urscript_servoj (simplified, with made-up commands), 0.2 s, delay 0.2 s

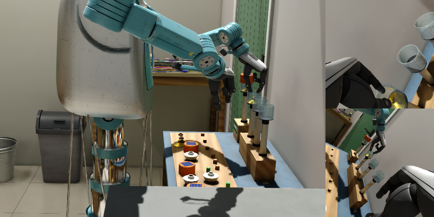R joints 38 98 -59 130 120 -21 -49, 346 -288 1063, 16 21 -97, 59 77 26, 21, tips 15 22 124, 15 72 126, 6 43 74. L joints 52 28 -55 103 33 -79 34, 517 101 1016, 2 5 -100, -93 38 0, 5, tips 15 -33 125, 16 -62 125, 7 -44 65. Torso joints 411. Base. Camera 134 -1652 1404, 3 97 -26, 100 -2 3
right: servoj([0.6575, 1.7191, -1.0216, 2.2630, 2.0954, -0.3683, -0.8522])
right: rq_move(200)
right: set_thumb([0.015, 0.022, 0.124])
right: set_index([0.015, 0.072, 0.126])
right: set_middle([0.006, 0.043, 0.074])
left: servoj([0.9135, 0.4917, -0.9652, 1.8045, 0.5740, -1.3770, 0.5951])
left: rq_move(241)
left: set_thumb([0.015, -0.033, 0.125])
left: set_index([0.016, -0.062, 0.125])
left: set_middle([0.007, -0.044, 0.065])
set_torso([0.411])
set_base([0.000, 0.000, 0.0000])

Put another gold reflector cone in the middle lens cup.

right: servoj([0.6571, 1.7200, -1.0215, 2.2645, 2.0944, -0.3674, -0.8511])
right: rq_move(201)
right: set_thumb([0.016, 0.021, 0.124])
right: set_index([0.016, 0.072, 0.126])
right: set_middle([0.006, 0.043, 0.075])
left: servoj([0.9360, 0.5116, -0.9402, 1.8797, 0.6074, -1.4502, 0.6121])
left: set_thumb([0.015, -0.032, 0.125])
left: set_index([0.016, -0.061, 0.125])
left: set_middle([0.007, -0.044, 0.069])
